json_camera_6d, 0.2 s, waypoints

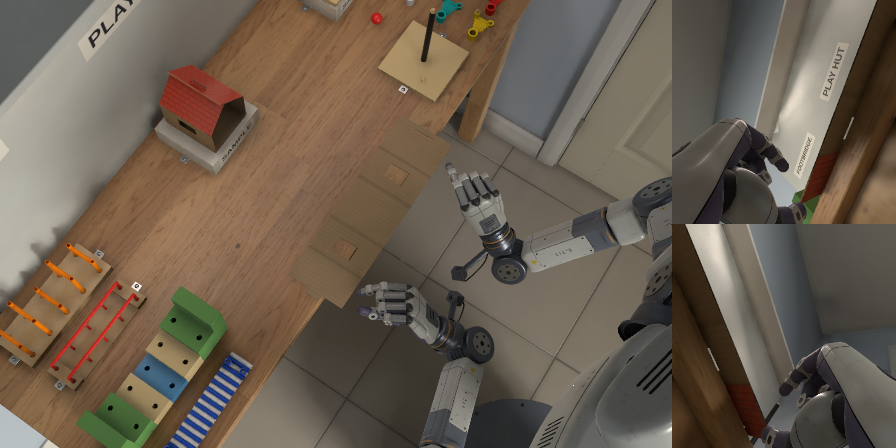R 220 -99 1683, -47 -86 19, -20 -11 -97, 20, tips 15 22 124, 15 71 125, 6 44 74, -10 40 66, -21 39 60. L 52 139 1592, -100 -5 7, 2 67 74, 21, tips 15 -22 124, 15 -71 125, 6 -43 74, -10 -40 66, -21 -39 60. Base. Camera 1551, 1 -34 -94
{"right": {"position": [0.220, -0.099, 1.683], "rotation": [-0.862, 0.493, 0.119, -0.198, -0.111, -0.974], "gripper": 0.020, "thumb": [0.015, 0.022, 0.124], "index": [0.015, 0.071, 0.125], "middle": [0.006, 0.044, 0.074], "ring": [-0.010, 0.040, 0.066], "little": [-0.021, 0.039, 0.060]}, "left": {"position": [0.052, 0.139, 1.592], "rotation": [0.083, -0.736, 0.671, 0.020, 0.675, 0.738], "gripper": 0.021, "thumb": [0.015, -0.022, 0.124], "index": [0.015, -0.071, 0.125], "middle": [0.006, -0.043, 0.074], "ring": [-0.010, -0.040, 0.066], "little": [-0.021, -0.039, 0.060]}, "base": [0.000, 0.000, 0.000]}

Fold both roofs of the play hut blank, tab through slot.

{"right": {"position": [0.220, -0.099, 1.683], "rotation": [-0.865, 0.486, 0.123, -0.199, -0.108, -0.974], "gripper": 0.021, "thumb": [0.015, 0.021, 0.124], "index": [0.016, 0.071, 0.125], "middle": [0.006, 0.044, 0.075], "ring": [-0.010, 0.040, 0.066], "little": [-0.021, 0.040, 0.060]}, "left": {"position": [0.053, 0.140, 1.593], "rotation": [0.072, -0.735, 0.674, 0.020, 0.677, 0.736], "gripper": 0.021, "thumb": [0.015, -0.022, 0.124], "index": [0.015, -0.072, 0.125], "middle": [0.006, -0.043, 0.075], "ring": [-0.010, -0.040, 0.066], "little": [-0.021, -0.039, 0.060]}, "base": [0.000, 0.000, 0.000]}
